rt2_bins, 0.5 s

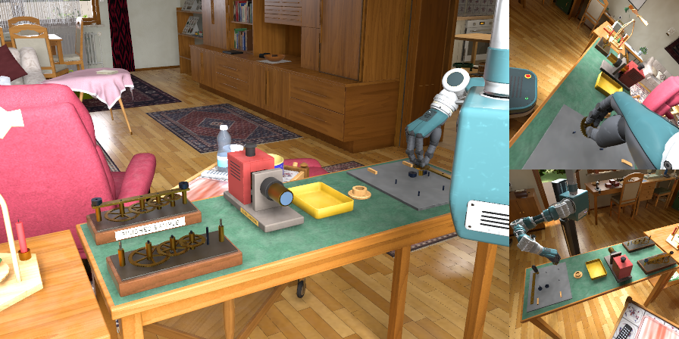R 221 -473 110, 0 0 -100, 66 75 1, 3, tips 15 37 124, 24 54 125, 6 56 125, -10 40 60, -21 40 54. Base. Camera 62 881 553, 41 -85 -34, -90 -44 -1

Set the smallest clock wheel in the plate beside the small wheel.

0 148 155 207 129 128 109 255 128 129 128 128 127 127 128 128 128 128 129 126 127 130 125 128 128 128
